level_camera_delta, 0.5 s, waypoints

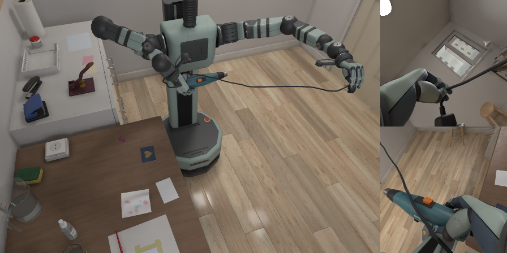R 1 744 926, 43 50 75, 27 72 -64, 38, tips 14 12 104, 19 65 105, 7 61 106, -10 61 102. L 624 666 807, 7 61 -79, -5 79 61, 0, tips 12 -46 100, 18 -38 103, 4 -31 99, -10 -38 103. Camera 1025, 0 74 67, 100 0 0

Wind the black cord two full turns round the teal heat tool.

R520450519511499486485t508560460i498460482m498475489r500492498 L498559501506505504500t512463460i496529478m501506496r500500500
